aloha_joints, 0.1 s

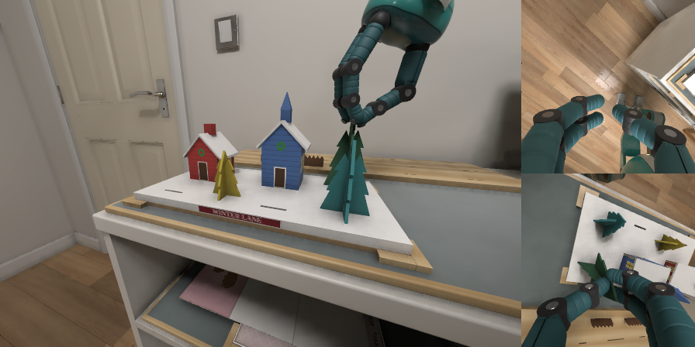R joints 107 98 -60 133 115 -73 -15, 391 -197 130, 7 32 -94, 21 92 33, 0, tips 0 -7 144, 12 5 146, -12 7 146. L joints 132 97 -75 115 -64 103 -34, 421 313 211, 0 0 -100, 12 -99 0, 9, tips 0 14 146, 12 -12 146, -12 -13 147. Torso joints 356. Base. Head -13 17. Camera 183 -20 122, 93 -21 -29, -22 -98 0
[2.298, 1.701, -1.317, 2.000, -1.123, 1.803, -0.586, 0.07, 0.000, 0.014, 0.146, 0.012, -0.012, 0.146, -0.012, -0.013, 0.147, 1.873, 1.714, -1.047, 2.330, 1.999, -1.278, -0.263, 0.00, 0.000, -0.007, 0.144, 0.012, 0.005, 0.146, -0.012, 0.007, 0.146, 0.356, 0.000, 0.000, 0.000, -0.219, 0.299]

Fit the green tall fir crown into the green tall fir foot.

[2.298, 1.701, -1.317, 2.000, -1.123, 1.803, -0.586, 0.07, 0.000, 0.014, 0.146, 0.012, -0.012, 0.146, -0.012, -0.013, 0.147, 1.867, 1.714, -1.050, 2.333, 1.990, -1.271, -0.263, 0.00, 0.000, -0.002, 0.142, 0.012, 0.002, 0.144, -0.012, 0.000, 0.143, 0.356, 0.000, 0.000, 0.000, -0.219, 0.299]
